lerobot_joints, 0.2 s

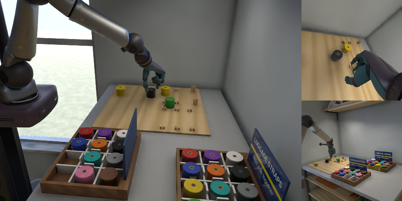R joints 25 31 36 96 8 28 -44, 589 104 87, -1 0 -100, 76 65 0, 29, tips 15 16 124, 15 77 126, 7 43 74, -10 40 66, -21 39 59. Torso joints 598. Base. Camera 576 -857 455, 1 91 -41, 100 0 2
{"j1.pos": 24.7, "j2.pos": 31.4, "j3.pos": 36.2, "j4.pos": 96.0, "j5.pos": 8.1, "j6.pos": 27.9, "j7.pos": -44.0, "grip.pos": 31, "thumb_x.pos": 14.9, "thumb_y.pos": 16.1, "thumb_z.pos": 124.2, "index_x.pos": 15.1, "index_y.pos": 77.4, "index_z.pos": 125.7, "middle_x.pos": 6.5, "middle_y.pos": 43.4, "middle_z.pos": 74.1, "ring_x.pos": -9.7, "ring_y.pos": 40.3, "ring_z.pos": 65.9, "little_x.pos": -21.0, "little_y.pos": 39.3, "little_z.pos": 59.3, "t1.pos": 598.1, "forward.pos": 0.0, "left.pos": 0.0, "turn_left.pos": 0.0}

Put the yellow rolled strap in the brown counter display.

{"j1.pos": 11.2, "j2.pos": 35.7, "j3.pos": 29.5, "j4.pos": 87.2, "j5.pos": 3.7, "j6.pos": 28.2, "j7.pos": -34.5, "grip.pos": 30, "thumb_x.pos": 14.8, "thumb_y.pos": 15.8, "thumb_z.pos": 124.2, "index_x.pos": 15.2, "index_y.pos": 78.0, "index_z.pos": 125.7, "middle_x.pos": 6.6, "middle_y.pos": 43.5, "middle_z.pos": 74.2, "ring_x.pos": -9.7, "ring_y.pos": 40.2, "ring_z.pos": 65.5, "little_x.pos": -21.6, "little_y.pos": 39.3, "little_z.pos": 59.4, "t1.pos": 598.1, "forward.pos": 0.0, "left.pos": 0.0, "turn_left.pos": 0.0}
